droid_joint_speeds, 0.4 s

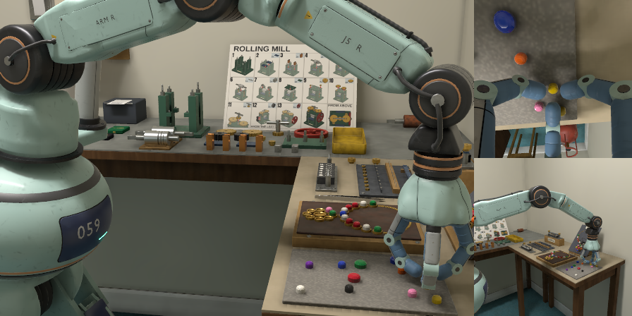R joints 4 58 53 1 60 20, 644 -47 13, 0 0 -100, 91 -41 0, 19, tips 0 -17 133, 15 9 133, -15 9 133. Torso joints 253. Camera 682 -789 367, -38 89 -25, 92 39 -1

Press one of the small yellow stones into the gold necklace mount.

[0.00, 0.05, -0.01, 0.00, -0.03, 0.00, 0.94, 0.000, 0.012, 0.000, -0.010, -0.008, 0.000, 0.013, -0.008, 0.000, 0.000]
